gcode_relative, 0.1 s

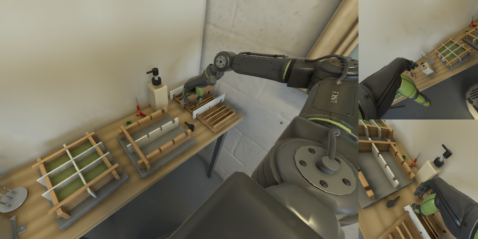R 450 -448 871, -5 6 -100, 90 43 -2, 23, tips 15 28 125, 24 65 125, 6 65 125, -10 40 66, -21 39 60. L 249 259 1176, 0 0 -100, -100 0 0, 96, tips 15 12 123, 21 -106 124, 4 -106 125, -13 -107 122, -28 -104 102. Base. Head -41 47. Camera 80 -53 1340, 51 -45 -73, -66 -75 0

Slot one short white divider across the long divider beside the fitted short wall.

T1 G91 G1 X-3.0 Y-19.8 Z0.3 A-0.4 B-0.5 C-4.2 S21.6
T1 M100 (thumb) 0.1 1.9 -1.0
T1 M100 (index) 0.0 1.1 0.0
